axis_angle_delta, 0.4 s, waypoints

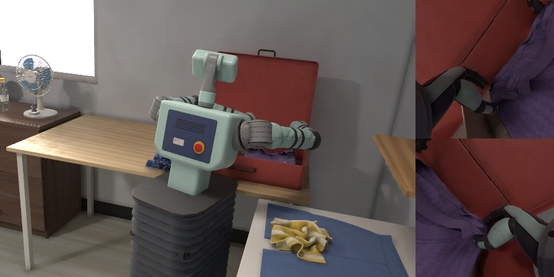R 718 -187 67, 8 2 -100, 94 34 9, 29, tips 13 20 104, 18 59 105, 3 63 105. L 655 23 69, 9 3 -100, -99 -12 -9, 44, tips 13 -11 104, 18 -67 105, 3 -68 105. Base. Camera -1227 -769 748, 82 47 -31, 52 -85 8

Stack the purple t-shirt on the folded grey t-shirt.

right position: 0.3 0.1 4.1; rotation: 0.42 -0.91 0.01 0.4; gripper: 2.3; thumb: -0.1 -0.1 0.0; index: 0.0 0.0 0.0; middle: 0.0 -0.2 0.0
left position: 0.3 0.1 4.1; rotation: 0.51 -0.86 -0.02 0.4; gripper: 4.5; thumb: 0.0 0.0 0.0; middle: 0.0 0.0 0.0
base: 0.0 0.0 0.0
